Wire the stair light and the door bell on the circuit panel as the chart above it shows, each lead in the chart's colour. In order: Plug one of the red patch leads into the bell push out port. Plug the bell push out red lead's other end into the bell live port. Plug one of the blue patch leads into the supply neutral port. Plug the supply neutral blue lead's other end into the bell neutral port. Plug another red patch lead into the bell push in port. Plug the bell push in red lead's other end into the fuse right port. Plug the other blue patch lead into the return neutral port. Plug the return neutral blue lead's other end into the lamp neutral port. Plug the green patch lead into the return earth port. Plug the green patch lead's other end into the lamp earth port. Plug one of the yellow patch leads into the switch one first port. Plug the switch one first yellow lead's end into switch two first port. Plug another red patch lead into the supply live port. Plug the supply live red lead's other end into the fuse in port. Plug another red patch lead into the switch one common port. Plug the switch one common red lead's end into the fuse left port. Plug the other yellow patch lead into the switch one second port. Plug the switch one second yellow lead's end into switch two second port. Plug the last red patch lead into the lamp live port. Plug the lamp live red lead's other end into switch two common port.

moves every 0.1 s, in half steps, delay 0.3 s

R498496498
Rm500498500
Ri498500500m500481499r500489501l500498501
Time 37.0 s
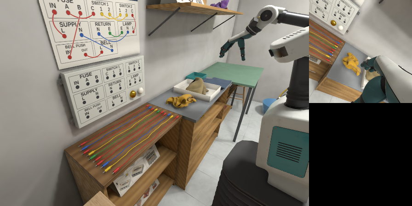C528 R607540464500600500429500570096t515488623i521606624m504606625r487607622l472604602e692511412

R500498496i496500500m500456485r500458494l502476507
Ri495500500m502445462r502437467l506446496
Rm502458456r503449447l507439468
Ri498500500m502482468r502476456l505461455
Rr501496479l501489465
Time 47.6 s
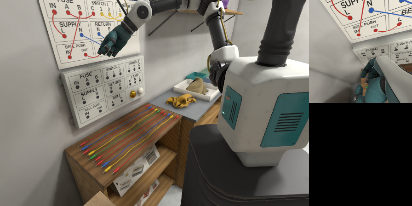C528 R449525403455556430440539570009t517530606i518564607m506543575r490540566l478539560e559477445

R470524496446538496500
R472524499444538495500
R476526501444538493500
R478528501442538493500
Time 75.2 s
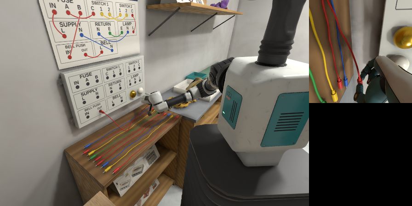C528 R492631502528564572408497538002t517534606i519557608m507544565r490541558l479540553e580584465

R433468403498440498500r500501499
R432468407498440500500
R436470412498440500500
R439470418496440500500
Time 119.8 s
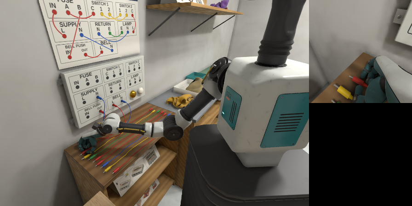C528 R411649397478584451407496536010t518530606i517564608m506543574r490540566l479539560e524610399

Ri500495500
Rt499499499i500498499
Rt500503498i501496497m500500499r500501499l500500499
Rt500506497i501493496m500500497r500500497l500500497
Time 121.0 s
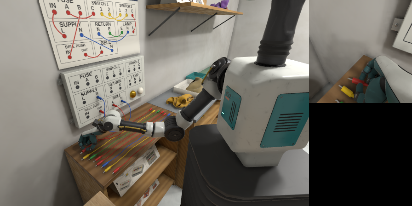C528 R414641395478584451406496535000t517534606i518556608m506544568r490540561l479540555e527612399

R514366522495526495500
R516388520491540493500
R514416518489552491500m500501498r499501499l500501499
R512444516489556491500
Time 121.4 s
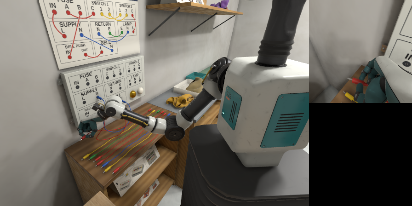C528 R417620396477584451408497538000t517534606i518556608m506544566r490540558l479540553e525610400

R510462515489558491500
R511480513489558491500r500501499l500501499
R511488513489558491500
R511496511489558491500
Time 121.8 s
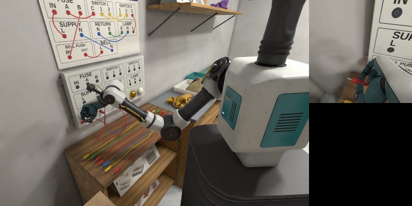C528 R419601401464582456428506569001t517534606i518556608m506545563r490541557l478541552e520607393

R511502511491558493500
R511506511491558493500
R513510510491558493500
R513512510493558493500
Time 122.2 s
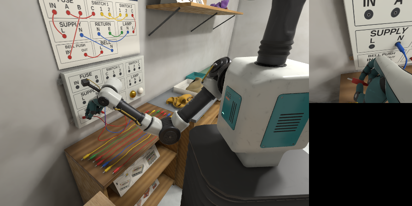C528 R421600405453581466462516591001t517534606i518556608m506545563r490542556l478542551e517604385

R515514508493558493500
R515518508493558495500
R515520508495560495500
R515524512496558496500
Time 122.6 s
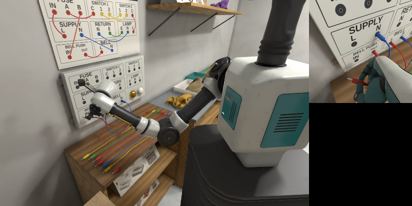C528 R422602407446582479497523597001t517534606i518556608m506545563r490542556l478542551e515602381

R510528517498556498500
R496530530498546500500
R481528540500534500500
R467520538500518498500
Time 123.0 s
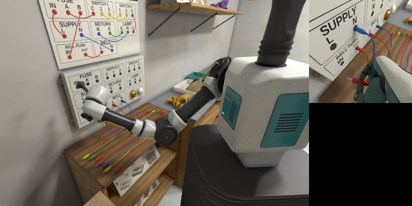C528 R425607410444583499537526589001t517534606i518556608m506545563r490542556l478542551e512599379

R465512526
R478502514
hold
hold
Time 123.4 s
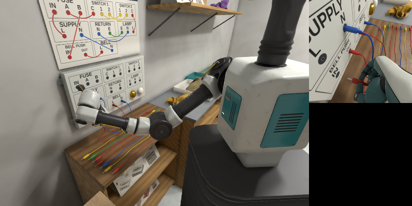C528 R422614418447584512558526577001t517534606i518556608m506545563r490542556l478542551e507594383

R504496496500500502500
hold
hold
hold
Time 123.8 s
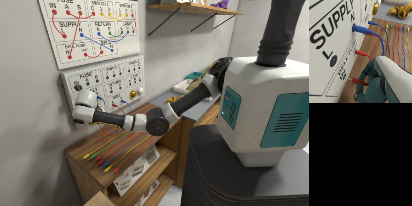C528 R419614420447584512559526577001t517534606i518556608m506545563r490542556l478542551e505591385

R498498502500502500500
R493498505500504500500
R491498507
R493498505
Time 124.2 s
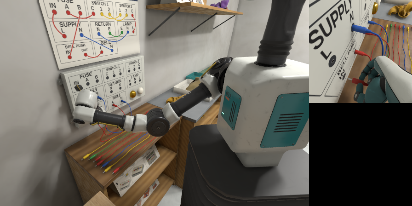C528 R419614420446584512559526577001t517534606i518556608m506545563r490542556l478542551e505592385

R496496504
R496494502
R496496504500500500500
R496496504
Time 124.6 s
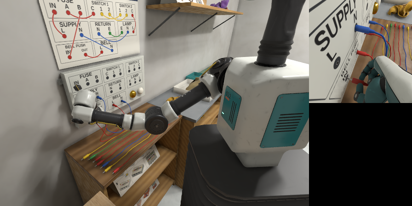C528 R417615421447584513560526576001t517534606i518556608m506545563r490542556l478542551e504590386

R496496504
hold
hold
R502494498
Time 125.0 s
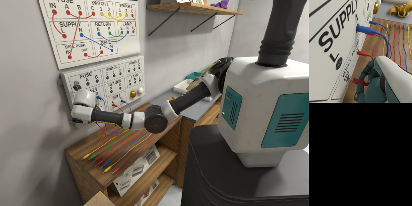C528 R416615422447584513560526575001t516535606i518556608m506545563r490542556l478542551e503588386

R509494493
R513494489
R514496488
hold
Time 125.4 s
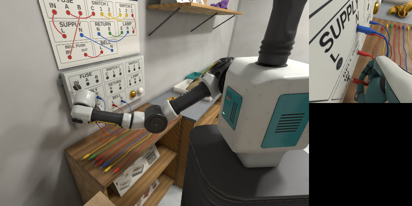C528 R417615422447584513560526575001t516535606i518556609m506545563r490542556l478542551e503589386

R507496495
hold
hold
hold
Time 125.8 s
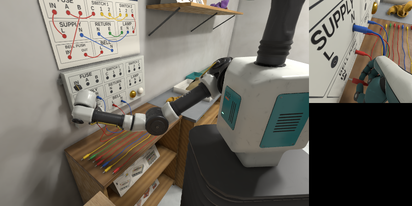C528 R418615420447584513560526576001t517535606i518556609m506545563r490542556l478542551e504590385

R500496502
R497496506
R495496505
R496498504
R496496504
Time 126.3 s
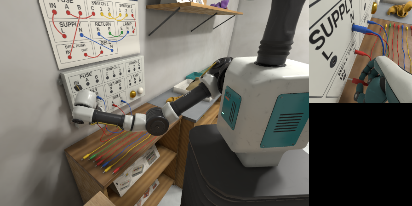C528 R418615420447584513560526576001t517535606i518556609m506545563r490542556l478542551e504590386

R496496504
R496496502
R496496502
hold
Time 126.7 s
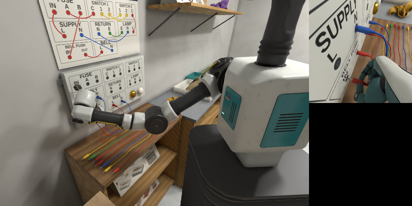C528 R417615422447584513560526575001t517535606i518556609m506545563r490542556l478542551e503589386

hold
R502494498
R509494493
R511496489
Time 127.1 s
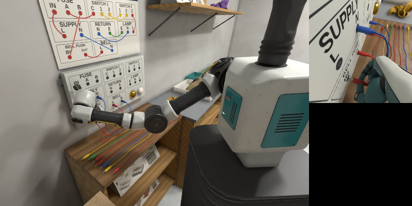C528 R417615422447584513560526575001t517535606i518556609m506545563r490542556l478542551e503589386

R513496489
hold
hold
hold
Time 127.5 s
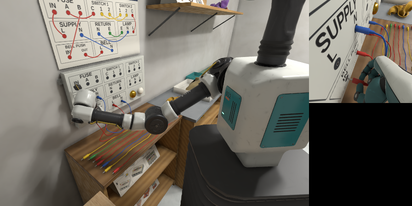C528 R418615421447584513560526575001t517535606i518556609m506545563r490542556l478542551e504590385

hold
R500500500498500500500
R498502502
R498500504
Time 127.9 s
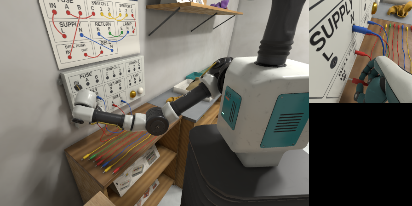C528 R418614420447584513560526576001t517535606i518556609m506545563r490542556l478542551e504590385

R496496504
R496494504
R496494504
R498496502
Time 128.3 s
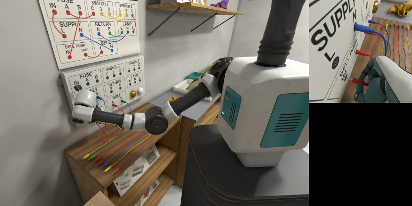C528 R417615421447584512560527575001t517535606i518556609m506545563r490542556l478542551e504590386

R496494502
hold
R498496502
hold
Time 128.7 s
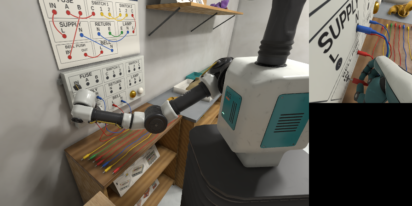C528 R417615422447584512560527575001t517535606i518556609m506545563r490542556l478542551e503589387

hold
hold
R504494496
R509494493t503505498r500501500
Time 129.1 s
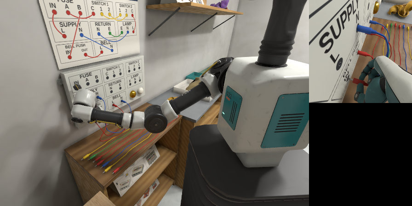C528 R416615422447584512560527575001t517535606i518556609m506545563r490542556l478542551e503588387

R511494489
R513496489
hold
hold
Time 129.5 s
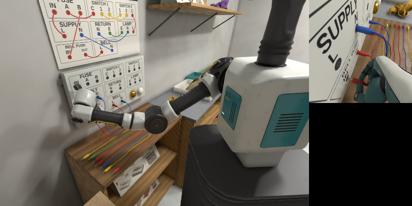C528 R417615421447584512560527575001t518534606i518556609m506545563r490543556l478542551e504590386

hold
hold
R500494500500494500500
R498492502500488502500
R498492504
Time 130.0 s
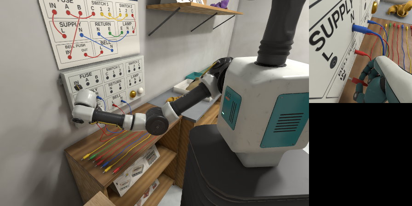C528 R418615420447584512560527575001t518534606i518556609m506545563r490543556l478542551e504590385

R498496504
R496496504
R496496504
R496498504
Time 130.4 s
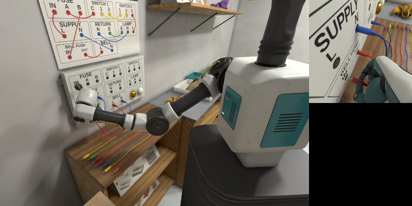C528 R418614421446584509556528578001t518534606i518556609m506545563r490543556l478542551e505591386

R498498502
hold
R500496500
Rt500505498i502493496
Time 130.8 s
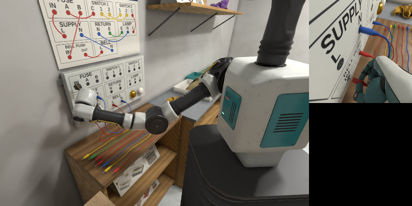C528 R416614422446584509556528578001t518534606i518556609m506545563r490543556l478542551e504590387

hold
hold
R498498500t501510495i502488492m500500501l500499501
R496498502t502516491i503483488r500500501
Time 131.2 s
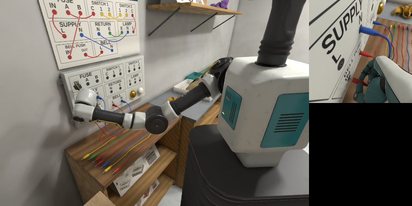C528 R416614422446584509556528578001t518534606i519556609m506545563r490543556l478542551e504590387

R496498502t502517490i503482487
R496496504t502518490i504482487r499500500l501500500
R493494505t503518490m500501499
R491494505i504481487r500500499l500500499
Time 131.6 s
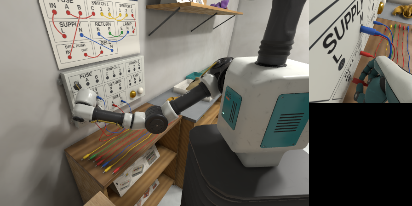C528 R416615422446584509556527578001t517535606i519556608m506545563r490543557l478541552e504590387

R491496505
R489494507
R489494507
R487494509
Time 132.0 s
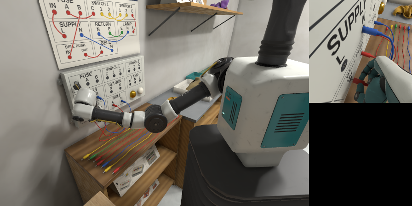C528 R415615423446584509556527578001t517535606i519556608m506545563r490543556l478541551e503589388

hold
hold
hold
R496494502t504513494i503485491
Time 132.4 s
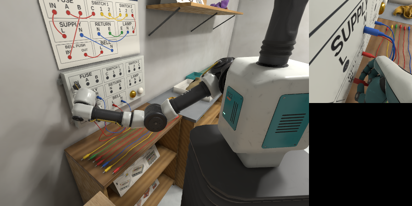C528 R414615423446584509556527578001t515535605i518556608m506546563r490543556l478541551e502588388

R500494498t501505498i501495497
Rt500499500i500501500
R502496496t500497500i500503500
R507496493t500495500i499504500
R516498486
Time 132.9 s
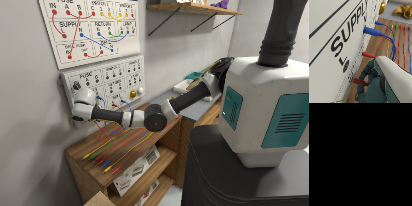C528 R415615423446584509556528578001t515535606i519556609m506546563r490543556l478541551e503588388

R520500482t500498500i499503500m500500501
R520500482t502502501m500499505r500498504l500499501
R514498488t502502501m500499506r500499504l501498505
Ri500500499m500500506r500498507l501499504
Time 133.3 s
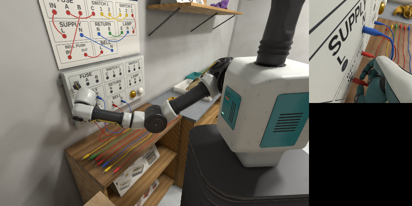C528 R416615422446584509556528578008t515530605i518560608m506546563r490543556l478541551e504591387

Rt501500500i500500499m500500506
R502496498m500499505r500499505l501499503
Rm500499504r500500502
Rt501505500i501495500r500500502l500499504
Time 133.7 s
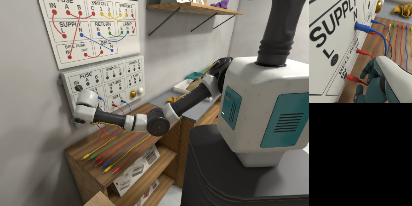C528 R418615420446584509556528578006t517532606i518562608m506545569r490541562l478540555e505592386

hold
Rt500504500i500495500
Rt500502500i500495500
Ri501495500
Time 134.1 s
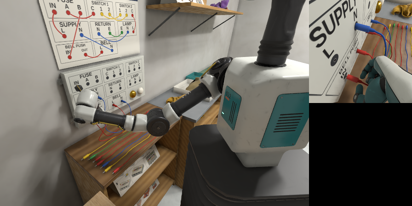C528 R418615420446584509556528578005t517533606i518561608m506543574r490540565l479539558e506592386

Rt500496500i500497500
Rt500501498i500497498
Rt501505497i501494496m500500497r500500497l501501498
Rt501509496i502492495
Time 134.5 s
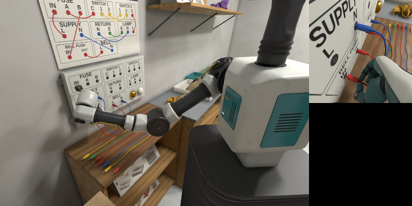C528 R418615420446584509556528578000t518537607i519555608m507544574r490540566l478539560e506592386

Rm500500497r500500497l501501497
R500496500m500500497r500500497l501500497
R494496503m500500497r500500497
R489494507m500500497r500500497l500500498
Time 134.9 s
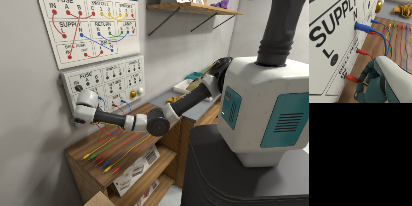C528 R418615420446584509556528578000t518537605i520553607m507544571r490540563l479540558e506592386

R487494509m500500497r500500497l500500498
R485494510
R484494512m500500497r500501498l500501498
R487496511
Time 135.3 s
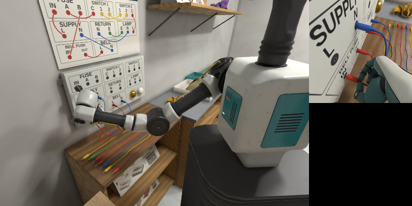C528 R418616420446584509556527578000t518537605i520553607m507544568r490540560l479540555e505591386

hold
Rm500501498r499501499l500501498
hold
hold
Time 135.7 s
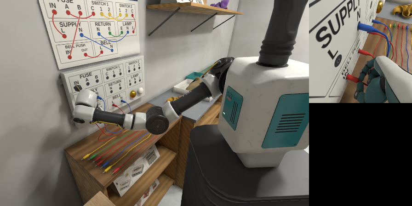C528 R417616421446584509556527578000t518537605i520553607m507544564r490541558l479541553e504590387

R496494504t500505498i500494497m500500501l500500501
R502494498t500500501i500500499m500499505r500500503l500500503
R511490493t500494502i499508501m500501507r500499504l501498507
R519482490t500492503i498511501m500499509r500499508l500499505
R532454486502496498500t500492502i498510501m500499507
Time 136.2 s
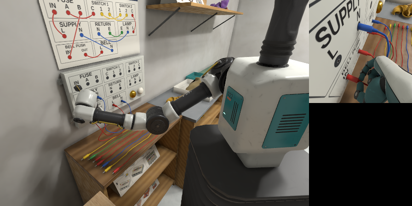C528 R417615421446583509556528578000t518537605i520554607m507545563r490542557l478541552e505591387

R545426481506490497500t500496500i499505500l500500502
R559416477515476490500t500499499r500500502
R571422476524464483500
R580438491529458477500
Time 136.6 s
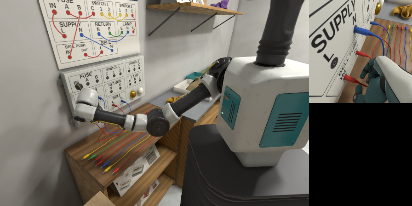C528 R419612420446584509555527579009t518530608i518564608m507543573r490540564l478540557e506593385

R583454512529456473500l501499501
R580476536528458471500
R578492554526458467500
R572508569524458465500
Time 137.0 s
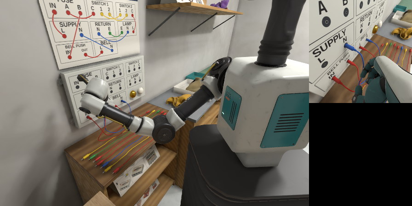C528 R433597416452587510538511592010t518529607i518565608m507543574r490540566l478540559e512598379

R569520579523458462500
R564530586521460460500
R562534592521462460500
R557538595519464460500
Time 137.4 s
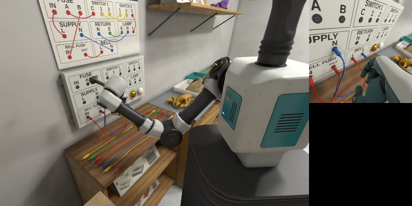C528 R451596428471595514505486599010t518529607i518565608m507543574r490540566l479539559e523609389

R557542597517464458500
R555548599517464456500
R552550601517464456500
R550556603515464456500
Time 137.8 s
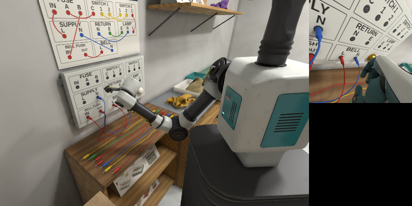C528 R464604448494597523473477593010t518529607i518565608m507543574r490540566l479539559e536615413

R548558602513466457500
R546564602513466457500
R545566598513468459500
R540566587510472465500
